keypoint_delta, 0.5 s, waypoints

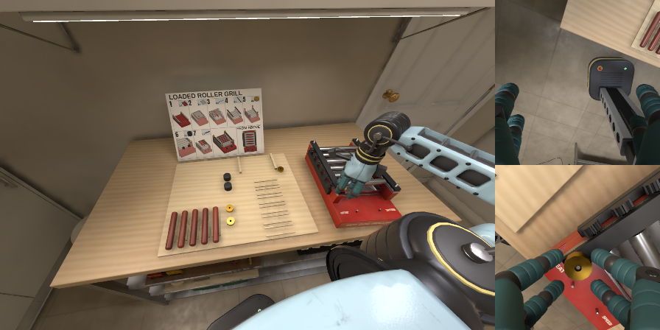R 314 432 317, 0 100 0, 53 0 85, 26, tips 19 -21 131, 19 21 131, -19 22 131, -19 -22 131. L -440 172 20, 0 100 0, 88 0 48, 112, tips 19 66 131, 19 -66 131, -19 -66 131, -19 66 131. Base. Head -28 46. Camera 559, 0 72 70, 100 0 0

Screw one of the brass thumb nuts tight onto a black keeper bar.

R510500493502499505498499497t500500500i500497500m500499500r500500500 L500500499 B500500500
